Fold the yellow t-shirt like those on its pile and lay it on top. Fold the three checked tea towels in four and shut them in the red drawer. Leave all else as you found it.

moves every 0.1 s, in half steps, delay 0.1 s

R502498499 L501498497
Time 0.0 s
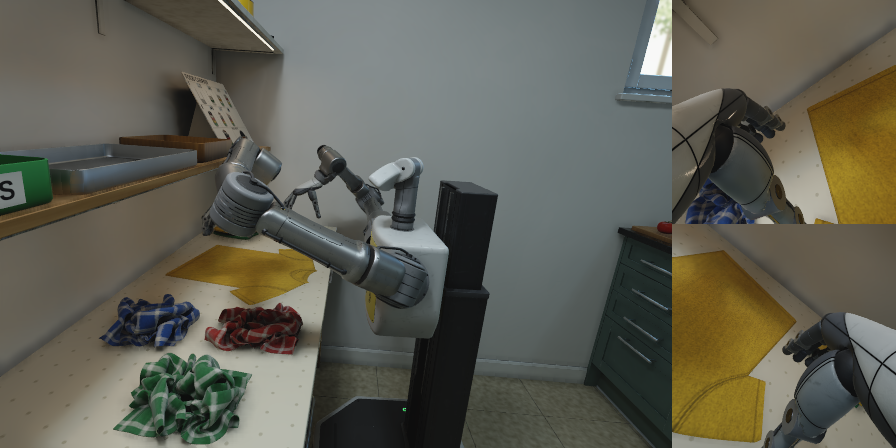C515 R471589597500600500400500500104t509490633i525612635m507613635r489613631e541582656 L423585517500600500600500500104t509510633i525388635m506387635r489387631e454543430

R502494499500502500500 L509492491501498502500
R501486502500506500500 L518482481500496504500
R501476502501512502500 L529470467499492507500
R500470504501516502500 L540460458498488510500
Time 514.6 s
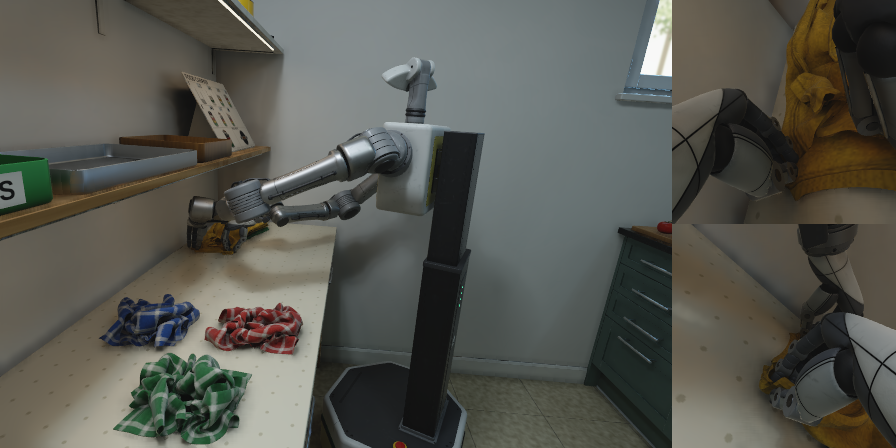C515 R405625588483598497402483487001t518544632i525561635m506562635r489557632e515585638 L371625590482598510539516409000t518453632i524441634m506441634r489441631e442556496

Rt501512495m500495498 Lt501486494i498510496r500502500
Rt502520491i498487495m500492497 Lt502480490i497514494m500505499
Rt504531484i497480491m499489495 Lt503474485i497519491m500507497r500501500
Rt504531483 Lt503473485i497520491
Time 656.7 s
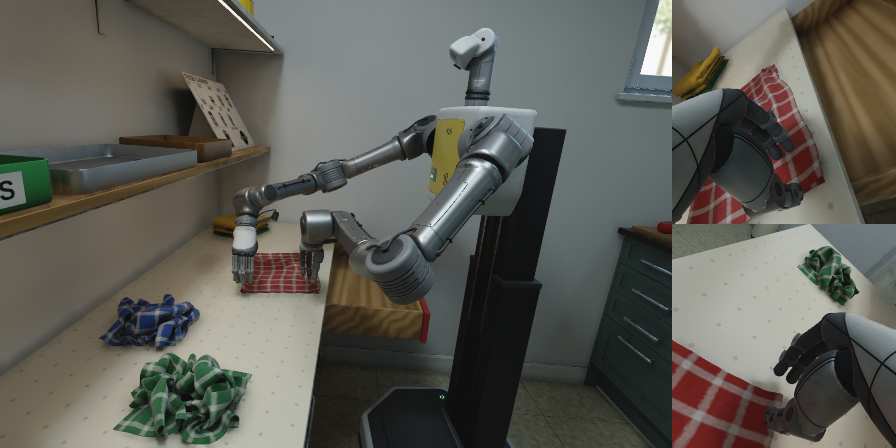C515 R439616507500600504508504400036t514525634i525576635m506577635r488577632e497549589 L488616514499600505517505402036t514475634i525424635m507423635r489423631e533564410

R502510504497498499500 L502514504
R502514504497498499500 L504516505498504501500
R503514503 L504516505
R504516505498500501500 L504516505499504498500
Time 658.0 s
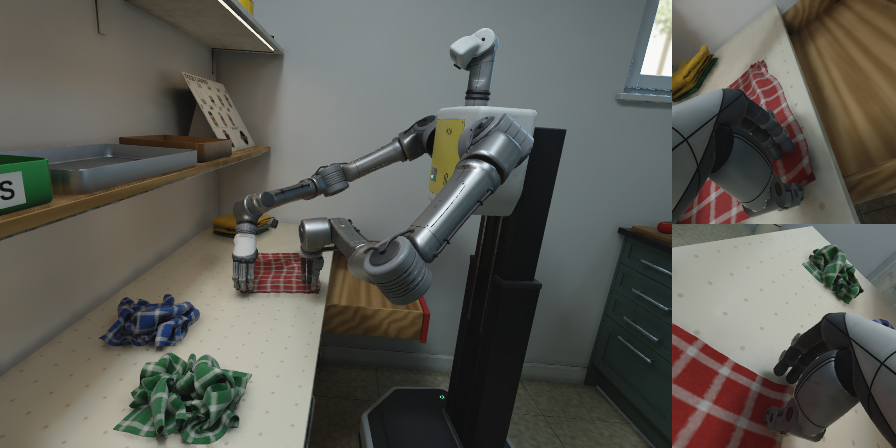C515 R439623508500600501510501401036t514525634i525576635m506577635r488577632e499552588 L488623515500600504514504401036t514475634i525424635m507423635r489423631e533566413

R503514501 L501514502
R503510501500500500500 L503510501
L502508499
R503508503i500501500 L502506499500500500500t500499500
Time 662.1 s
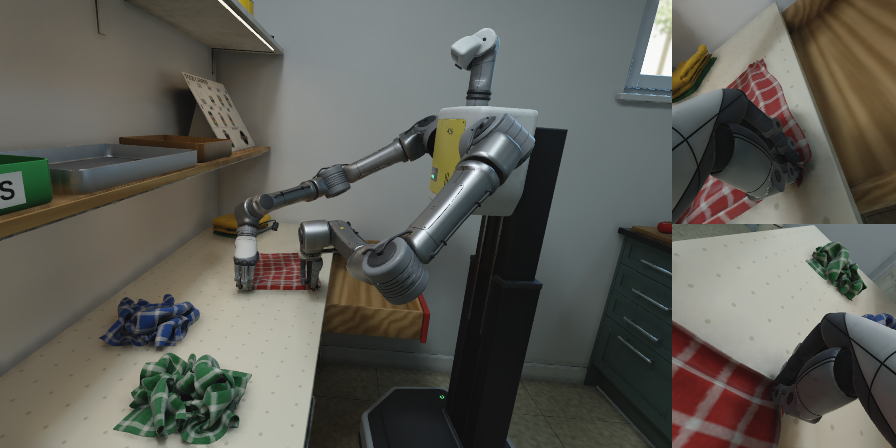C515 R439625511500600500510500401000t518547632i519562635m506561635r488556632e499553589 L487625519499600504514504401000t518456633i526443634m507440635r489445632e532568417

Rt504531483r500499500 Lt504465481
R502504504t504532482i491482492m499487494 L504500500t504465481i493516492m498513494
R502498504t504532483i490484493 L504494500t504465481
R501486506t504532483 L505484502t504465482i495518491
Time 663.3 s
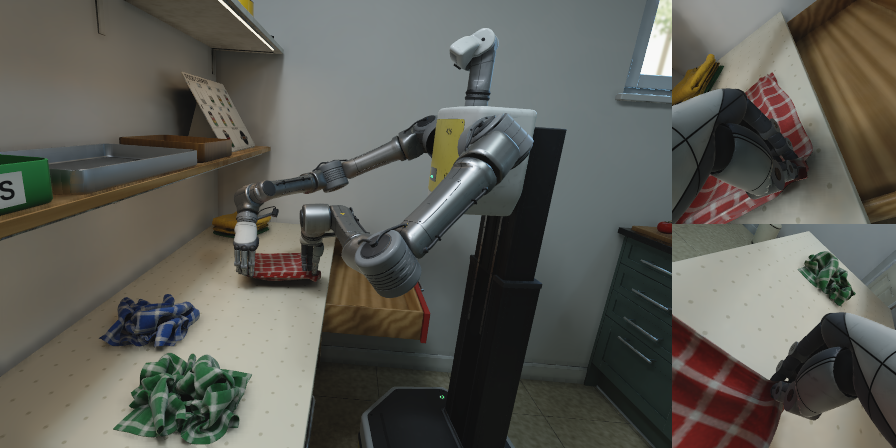C515 R438614515500600501510501401000t519550632i523562636m506559635r488555632e498549595 L487614521500600503514503401000t518454633i523441635m505442635r489447631e528564416

R501492502t503530483 Lt504467482
Rt503530483 Lt504467482
Rt504530483m500488494 Lt504467482
Rt504530483 L503498501t504467482
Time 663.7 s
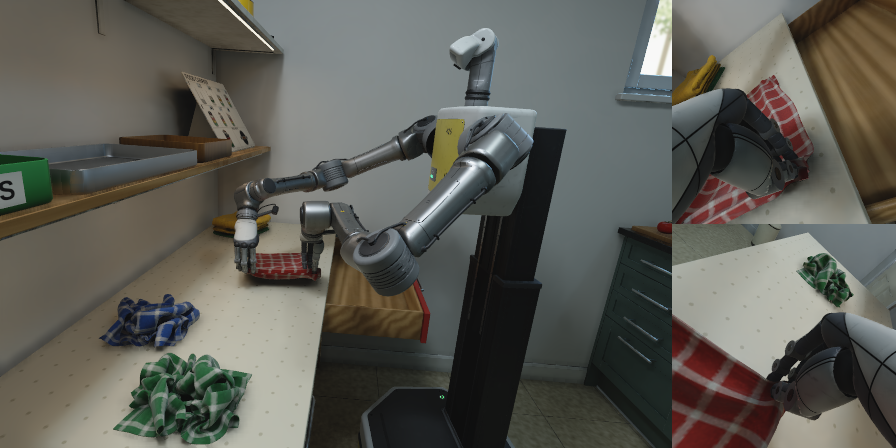C515 R438613515500600501510501401000t519550632i528560636m506559635r488554632e498549596 L487612522500600503514503401000t518454633i523441635m505442635r489447631e527564417

Rt504530483 Lt504467482
R502490504t504530483 L502492505t504467482
R501480511500500504500t504530483 L501482511t504467482
R500470520499502507500t504530483 L499472518503498501500t504467482
R502462528499502507500t504530483 L501464526t504467482
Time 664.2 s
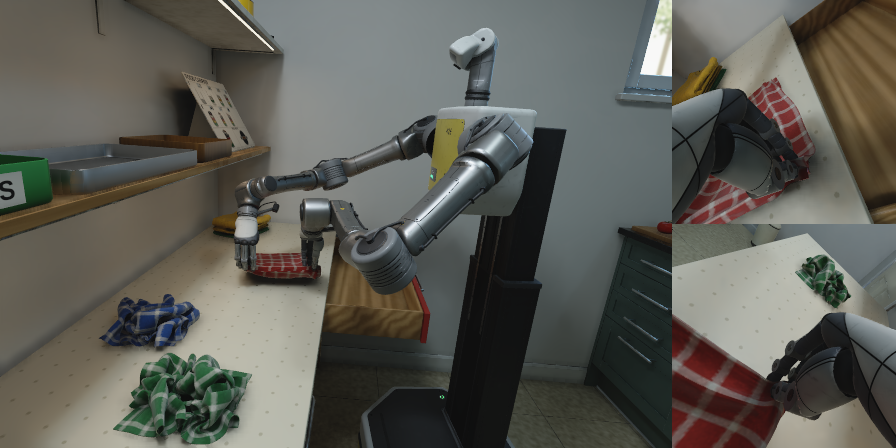C515 R438610517498600501510501400000t519550632i528560636m506559635r488554632e498548598 L487610524500600504514504401000t518454633i523441635m505442635r489447631e526563418

R502458532500500509500t504530483 L500460533503498501500t504467482
R500460538501500511500t504530483 L497460537503496501500t504467482
R499464540500502509500t504530483e509482544 L498466538503496501500t504467482
R498468543500502509500t504530483e508482542 L499470542t504467482
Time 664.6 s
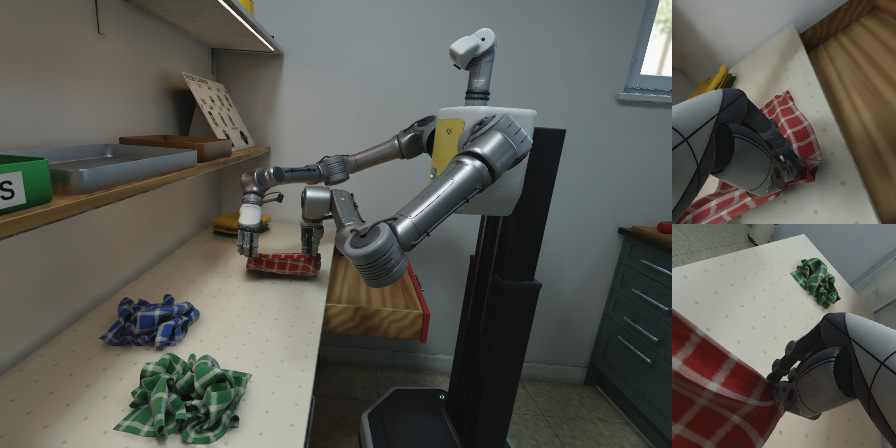C515 R437602524491600500509501400000t519550632i528560636m506559635r488554632e500545607 L486602531499600506516506401000t518454633i523441635m505442635r489447631e523562422

R497472547500500509500t504530483 L497474546503498501500t504467482
R496476550500500509500t504530483 L496476548t504467482
R495480553499500507500t504530483 L496478550t504467482
R496482554501500506500t503530483 L497482552503500501500t504467482
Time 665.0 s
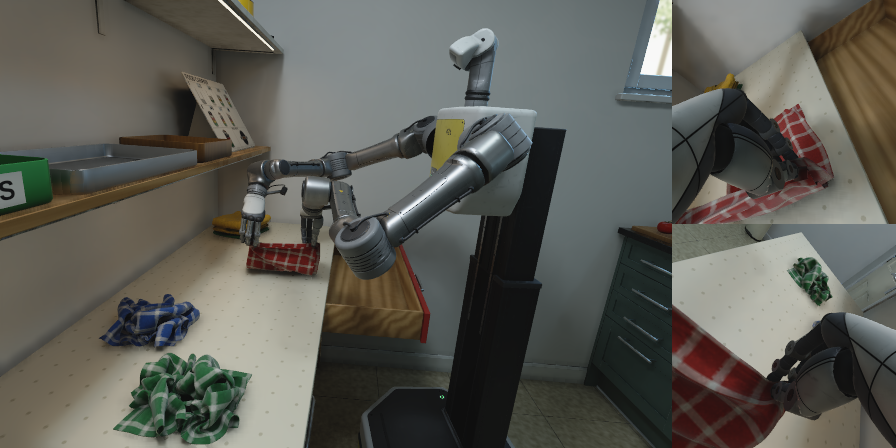C515 R436597534484599500508501400000t519550632i528560636m506559635r488554632e502542617 L485597541499600507517507402000t518454633i523441635m505442635r489447631e518562430

R497486556501500506500t503530483 L497488552t504467482
R496490554501500506500t503530483 L497490552t504467482
R495498553500500504500t503530483 L497498552t504467482
R495508551t503530483 L498508549t504467482
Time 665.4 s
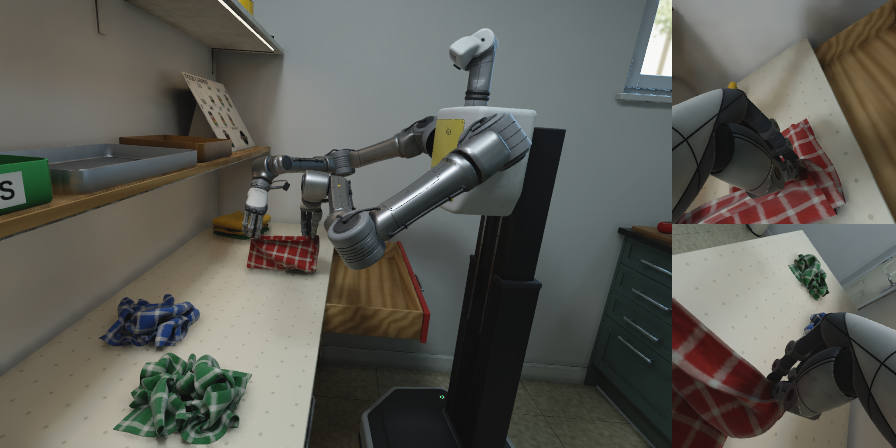C515 R435594546480598500508502400000t519550632i528560636m506559635r488554632e506540626 L483594553499600508517508402000t518454633i523441635m505442635r489447631e514561440

R494518549t503530483 L497518547t504467482
R494526549t503530483 L497526546t504467482
R495532546501500497500t503530483 L496532544t504467482
R496534544t503530483 L498536543t504467482
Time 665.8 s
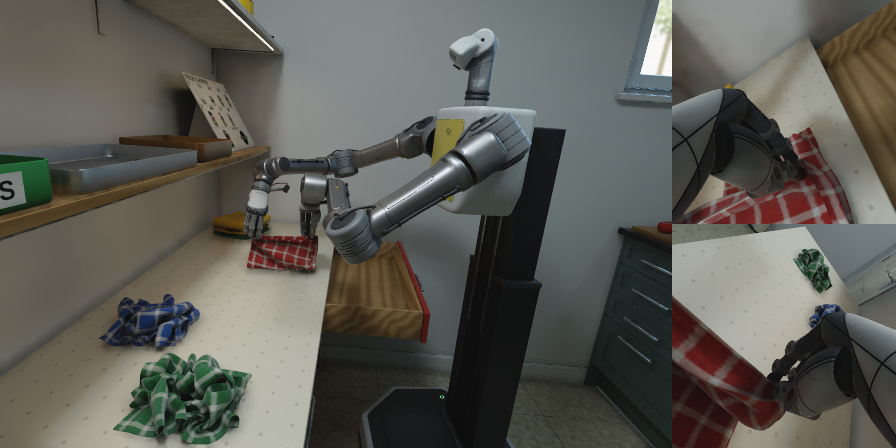C515 R433599557480598500508501400000t519550632i528560636m506559635r488554632e510541631 L482599563499600508517508402000t518454633i523441635m505442635r489447631e513562451

R496536544501500497500t503530483 L499536540t504467482
R497536541501500497500t503530483 L500536538t504467482
R497536537500500496500t503530483 L499538536t504467482
R496536535502500495500t503530483 L498540534t504467482
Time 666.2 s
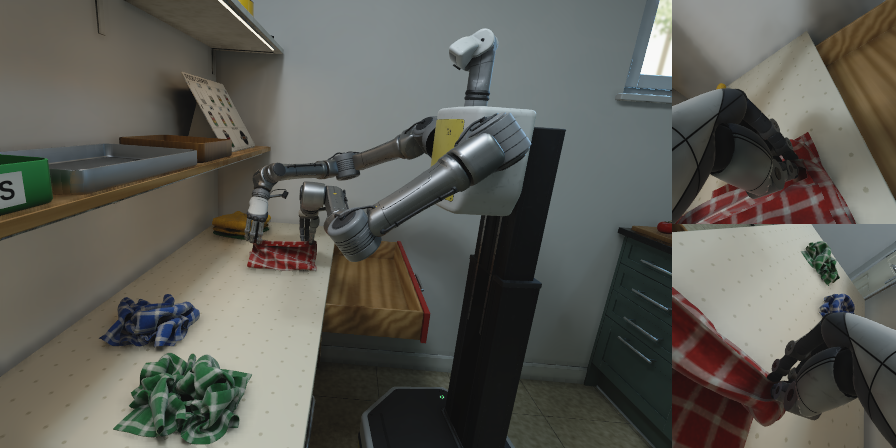C515 R432607567483598499508501400000t519550632i528560636m506559635r488554632e512543632 L481607572499600508517508402000t518454633i523441635m505442635r489447631e514564460

R497536532502500495500t503530483 L498538529500500500500t504467482
R497534528500500496500t503530483 L500536524498500501500t504467482
R498526521500500496500t503530483e493504484 L502528519t504467482
R500518513t503530483e492500486 L501520513t504467482
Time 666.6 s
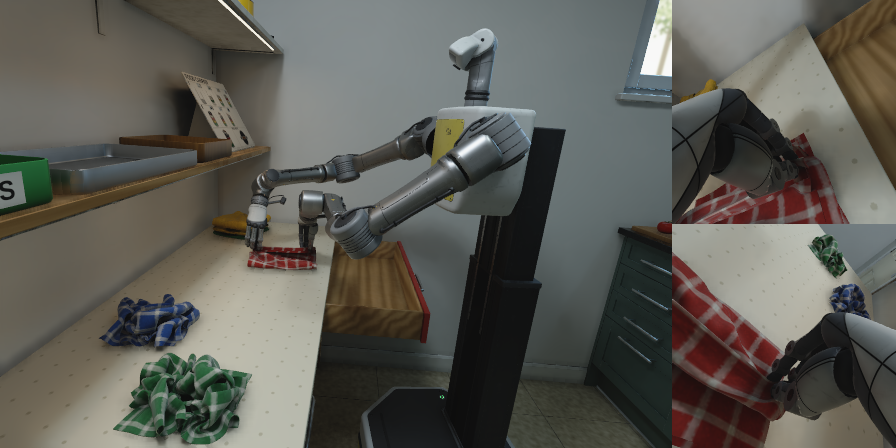C515 R431615574487599499509500400000t519550632i528560636m506559635r488554632e512546630 L480615579499600506516507402000t518454633i523441635m505442635r489447631e516566468

R501508506t503530483 L501512506t504467482
R502502499t503530483 Lt504467482
Rt503530483 Lt504467482
Rt503530483 L503498497t504467482
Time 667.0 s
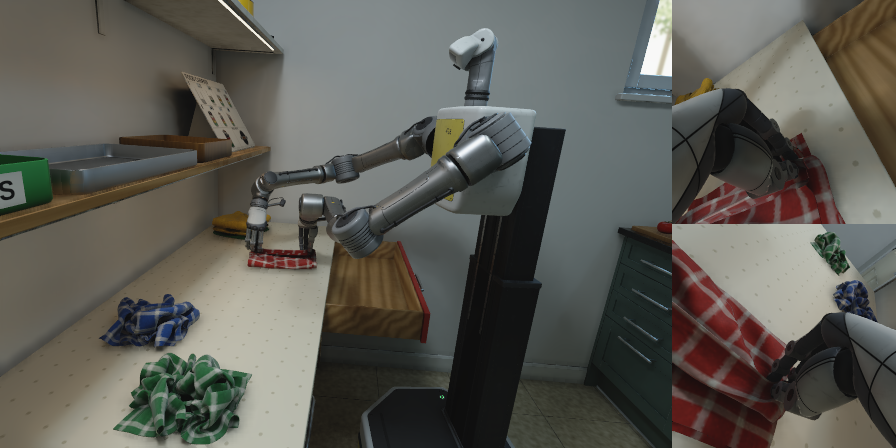C515 R431618575488599500509501400000t519550632i528560636m506559635r488554632e511546629 L480618581499600507516507402000t518454633i523441635m505442635r489447631e517566471

Rt503530483 Lt504467482
R502496495t503530483 Lt504467482
R502496490t503530483 Lt504467482
R503496483t503530483 Lt504467482
R503496479t503530483 L501500497t504467482
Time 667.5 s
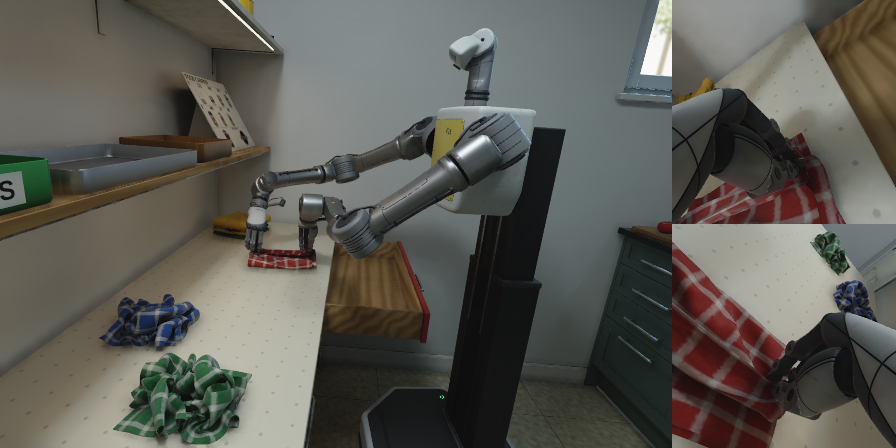C515 R431617574488599500509501400000t519550632i528560636m506559635r488554632e511546629 L480618580499600507517507402000t518454633i523441635m505442635r489447631e517566471

R505496478t503530483 L501504497t504467482
R504496480t503530483 L504506498t504467482
R503500483501502497500t503530483 L504508500t504467482
R502506486t503530483 L503510503t504467482
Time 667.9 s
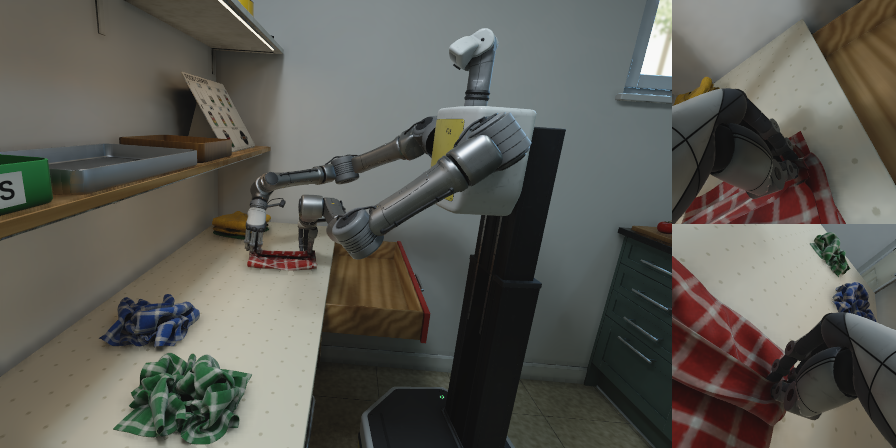C515 R431617570488599500509501400000t519550632i528560636m506559635r488554632e511546628 L480619580499600507517507402000t518454633i523441635m505442635r489447631e517567471

R502510490t503530483 L503512503t504467482
R504508494499500498500t503530483 L503510503t504467482
R503504497t503530483 Lt504467482
Rt503530483 L504500500t504467482
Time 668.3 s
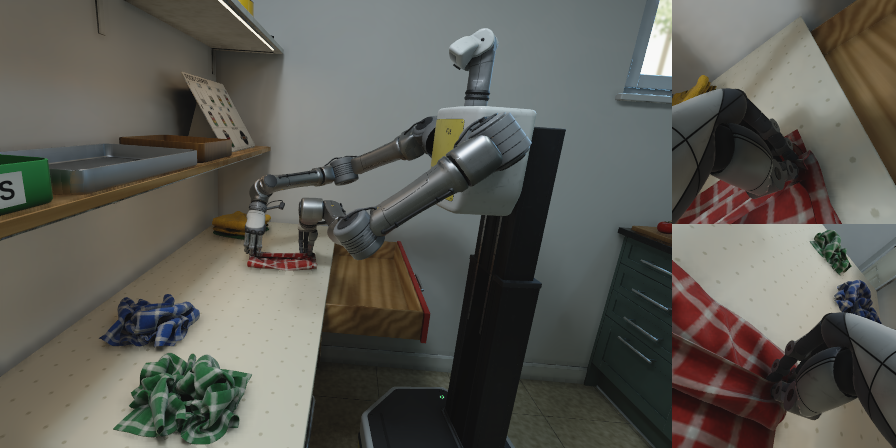C515 R432619568490599500508501400000t519550632i528560636m506559635r488554632e510547626 L480621581498600507517507402000t518454633i523441635m505442635r489447631e518567472

Rt503530483 Lt504467482
Rt503530483 Lt504467482
Rt503530483 Lt504467482
Rt503530483 Lt504467482
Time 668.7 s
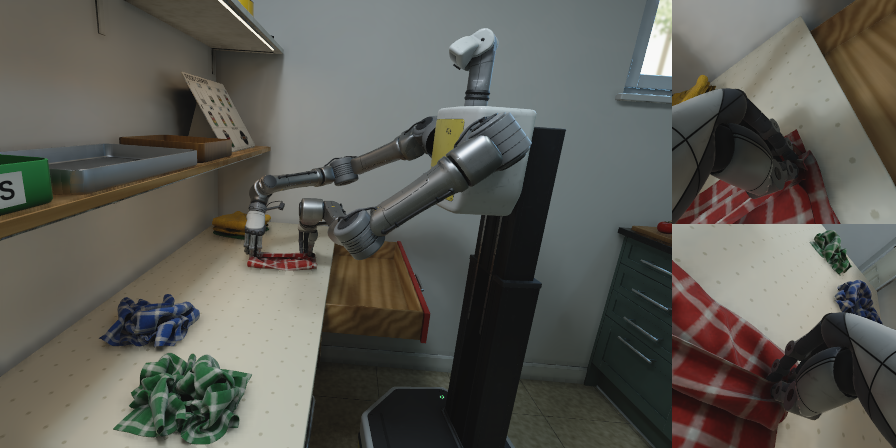C515 R432620568490599500508501400000t519550632i528560636m506559635r488554632e510547625 L480622581498600507517507402000t518454633i523441635m505442635r489447631e518567473

Rt503530483 Lt504467482
Rt503530483 Lt504467482
Rt503530483 Lt504467482
Rt503530483 Lt504467482
Rt503530483 Lt504467482
Rt503530483 Lt504467482
Rt503530483 Lt504467482
Rt503530483 Lt504467482
Rt503530483 Lt504467482
Rt503530483 Lt504467482
Rt503530483 Lt504467482
Rt503530483 Lt504467482
Rt503530483 Lt504467482
Rt503530483 Lt504467482
Rt503530483 Lt504467482
Rt503530483 Lt504467482
Rt503530483 Lt504467482
Rt503530483 Lt504467482
Rt503530483 Lt504467482
Rt503530483 Lt504467482
Rt503530483 Lt504467482
Rt503530483 Lt504467482
Rt503530483 Lt504467482
Rt503530483 Lt504467482
Rt503530483 Lt504467482
Rt503530483 Lt504467482
Rt503530483 Lt504467482
Rt503530483 Lt504467482
Rt503530483 Lt504467482
Rt503530483 Lt504467482
Rt503530483 Lt504467482
Rt503530483 Lt504467482
Rt503530483 Lt504467482
Rt503530483 Lt504467482
Rt503530483 Lt504467482
Rt503530483 Lt504467482
Rt503530483 Lt504467482
Rt503530483 Lt504467482
Rt503530483 Lt504467482
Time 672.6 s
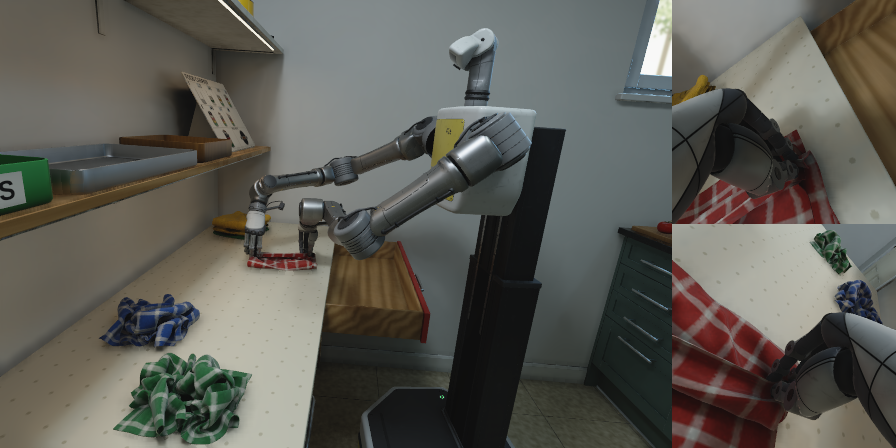C515 R432620568490599500508501400000t519550632i528560636m506559635r488554632e510547625 L480622581498600507517507402000t518454633i523441635m505442635r489447631e518567473

Rt503530483 Lt504467482
R502494499498500501500t503530483 Lt504467482
R502492504495502502500t503530483 L502498499497500499500t504467482
R501490508488502503500t503530483 L502496499495500498500t504467482
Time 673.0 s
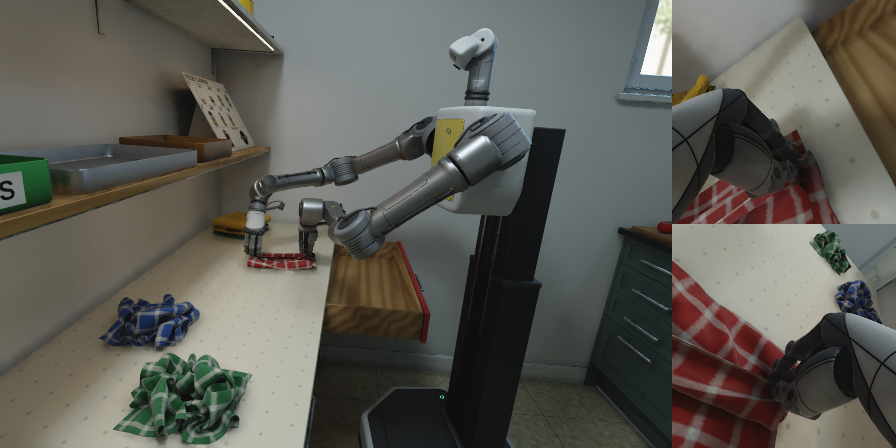C515 R432619568490599499508500400000t519550632i528560636m506559635r488554632e510547625 L480622581498600507517507402000t518454633i523441635m505442635r489447631e518567473

R501490511483504501500t503530483 L503494501493500499500t504467482
R501490513480504500500t503530483 L503494503493500499500t504467482
R500490515479504503500t503530483 L503496501491500500500t504467482e485476516
R501492517479504503500t503530483 L501496502490498498500t504467482
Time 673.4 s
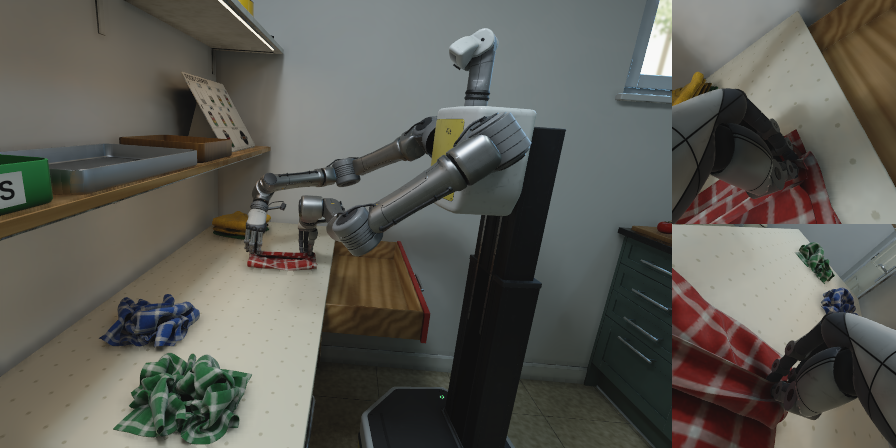C515 R431618570489599488505489401000t519550632i528560636m506559635r488554632e513549628 L480621582500600502516502401000t518454633i523441635m505442635r489447631e517565475

R501494517478504501500t503530483 L502494504492498497500t504467482e480470520
R501496517477504502500t503530483 L503496503492500497500t504467482
R501498517477506504500t503530483 L502496504491500500500t504467482e483470521
R501498517477506504500t503530483 L502496505491500500500t504467482
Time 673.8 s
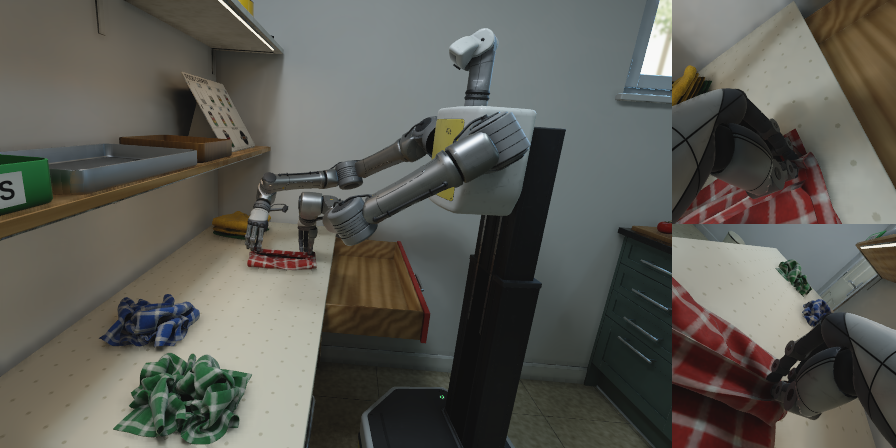C515 R431617574487595473503473404000t519550632i528560636m506559635r488554632e516552630 L480621582501600495517495402000t518454633i523441635m505442635r489447631e513560478

R502500519477506504500t503530483 L502496504490498498500t504467482e486468526
R500502520478506505500t503530483 L502500504490498498500t504467482i497523489
R500506520480504505500t503530483 L501498506490498498500t504468482e492470530
R500510520480504505500t503530483 L503500507490498498500t504468482e492468535
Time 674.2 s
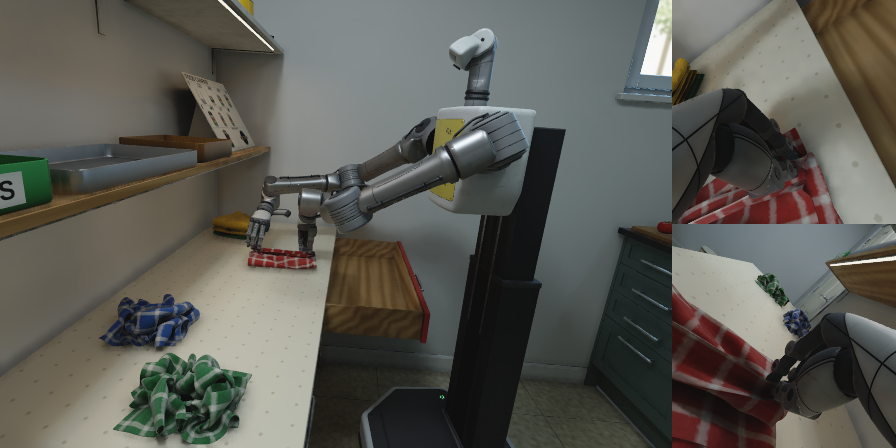C515 R431617578482589458499457409000t519550632i529560636m506559635r488554632e519556630 L479621583502599488518487402000t518453633i524441635m505442635r489447631e510554483

R501510522478506505500t503530483 L501500508490498498500t504468482e494470536
R501512522480506505500t503530483 L501502506490498498500t504468482e499474536
R501512517482504504500t503530483 L503500507491498500500t504468482
R501508513486504504500t503530483r500499500 L504500505493498499500t504468482e502480528
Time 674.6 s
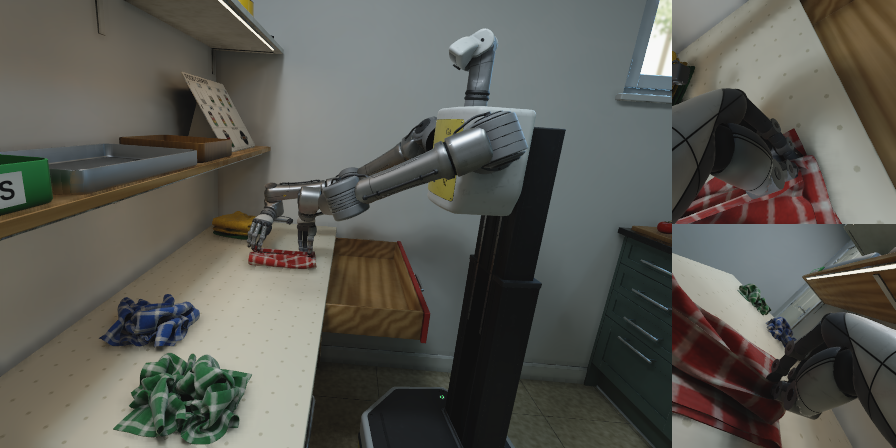C515 R430619582478581446498444417000t519550632i529560636m506559635r488554632e518559626 L479621585504598480519480404000t518453633i524441635m505442635r489447631e509547489

R501504506490502502500t503530483 L503500503496498500500t504468482e497478523
R502502504t503530483 Lt504468482e499486516
Rt503530483 Lt504468482
Rt503530483 Lt504468482
